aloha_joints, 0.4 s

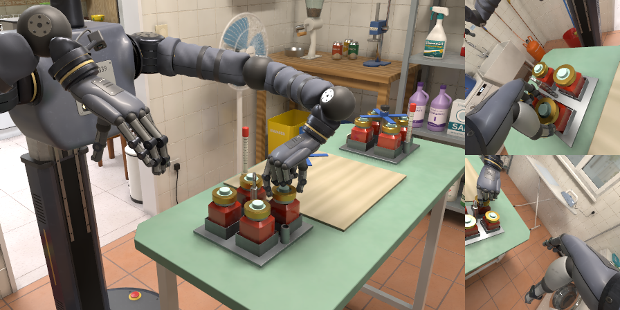R joints 78 59 -49 120 -103 90 -145, 490 -225 287, 1 0 -100, 94 34 0, 96, tips 15 -12 123, 21 106 124, 4 106 125, -13 107 122, -28 104 102. L joints 82 23 -83 53 119 -95 -99, 580 124 108, 0 -1 -100, 64 77 -1, 38, tips 16 -10 125, 14 -81 125, 6 -45 63, -10 -43 56, -22 -42 51. Torso joints 689. Base. Camera 990 -635 557, -54 74 -39, 81 58 -1
[1.436, 0.394, -1.440, 0.921, 2.070, -1.662, -1.720, 0.40, 0.016, -0.010, 0.125, 0.014, -0.081, 0.125, 0.006, -0.045, 0.063, -0.010, -0.043, 0.056, -0.022, -0.042, 0.051, 1.368, 1.032, -0.857, 2.096, -1.796, 1.573, -2.524, 1.00, 0.015, -0.012, 0.123, 0.021, 0.106, 0.124, 0.004, 0.106, 0.125, -0.013, 0.107, 0.122, -0.028, 0.104, 0.102, 0.689, 0.000, 0.000, 0.000]

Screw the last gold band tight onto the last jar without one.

[1.430, 0.530, -1.456, 1.131, 2.075, -1.416, -1.386, 0.44, 0.015, -0.008, 0.125, 0.015, -0.085, 0.125, 0.006, -0.044, 0.072, -0.010, -0.041, 0.063, -0.021, -0.040, 0.058, 1.370, 1.031, -0.857, 2.097, -1.796, 1.575, -2.522, 1.00, 0.015, -0.012, 0.123, 0.021, 0.106, 0.124, 0.004, 0.106, 0.125, -0.013, 0.107, 0.122, -0.028, 0.104, 0.102, 0.689, 0.000, 0.000, -0.001]
